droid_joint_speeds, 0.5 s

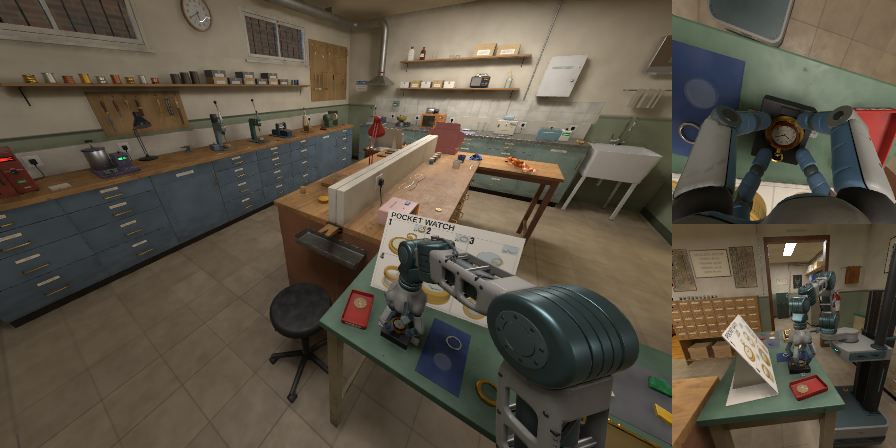R joints -14 -36 15 102 0 62 -14, 462 329 56, 0 0 -100, 44 90 0, 55, tips 0 -37 157, 37 0 157, 0 37 157, -37 0 157. Torso joints 543. Base. Camera 11 219 658, 67 53 -52, 62 -78 0

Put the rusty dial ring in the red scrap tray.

[0.00, 0.00, 0.02, 0.01, 0.00, -0.03, 0.00, 0.71, 0.000, 0.008, 0.000, -0.008, 0.000, 0.000, 0.000, -0.009, 0.000, 0.008, 0.000, 0.000, 0.000, 0.000, 0.000, 0.000]
